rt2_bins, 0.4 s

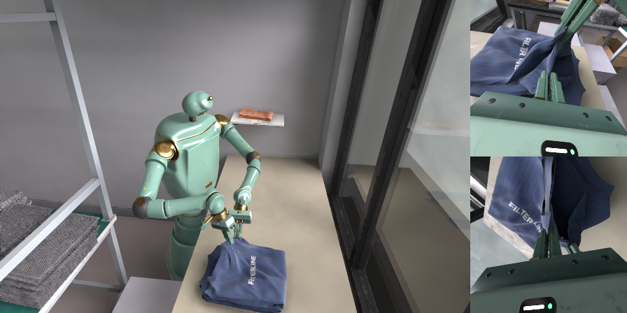R 522 -324 990, 38 3 -92, -91 15 -38, 4. L 505 -240 945, 39 -82 -41, -92 -39 -9, 5. Base. Camera 1027 -1061 1877, -48 74 -47, 84 55 1

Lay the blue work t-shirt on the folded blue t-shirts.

0 128 128 128 128 128 128 254 126 129 127 128 128 128 237 128 128 128
